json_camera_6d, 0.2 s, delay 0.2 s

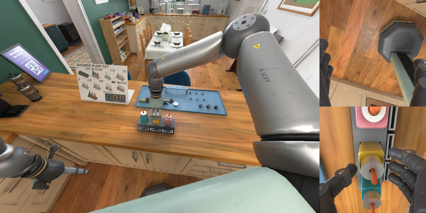R -21 47 668, -1 72 69, -3 69 -72, 49, tips 0 -34 145, 23 32 146, 0 33 147, -23 32 147. L -405 305 465, 0 67 75, 98 -16 15, 126, tips 0 76 145, 23 -74 147, 0 -74 147, -23 -74 147. Base. Camera 1589, 0 -67 -75
{"right": {"position": [-0.021, 0.047, 0.668], "rotation": [0.999, 0.031, -0.017, -0.034, 0.692, -0.721], "gripper": 0.049, "thumb": [0.000, -0.034, 0.145], "index": [0.023, 0.032, 0.146], "middle": [0.000, 0.033, 0.147], "ring": [-0.023, 0.032, 0.147]}, "left": {"position": [-0.405, 0.305, 0.465], "rotation": [-0.216, -0.730, 0.649, 0.976, -0.159, 0.147], "gripper": 0.126, "thumb": [0.000, 0.076, 0.145], "index": [0.023, -0.074, 0.147], "middle": [0.000, -0.074, 0.147], "ring": [-0.023, -0.074, 0.147]}, "base": [0.000, 0.000, 0.000]}

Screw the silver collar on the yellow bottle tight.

{"right": {"position": [-0.023, 0.048, 0.667], "rotation": [0.614, -0.584, 0.530, 0.788, 0.413, -0.457], "gripper": 0.049, "thumb": [0.000, -0.034, 0.145], "index": [0.023, 0.033, 0.146], "middle": [0.000, 0.033, 0.147], "ring": [-0.023, 0.032, 0.147]}, "left": {"position": [-0.405, 0.305, 0.465], "rotation": [-0.216, -0.730, 0.649, 0.976, -0.158, 0.147], "gripper": 0.126, "thumb": [0.000, 0.076, 0.145], "index": [0.023, -0.074, 0.147], "middle": [0.000, -0.074, 0.147], "ring": [-0.023, -0.074, 0.147]}, "base": [0.000, 0.000, 0.000]}
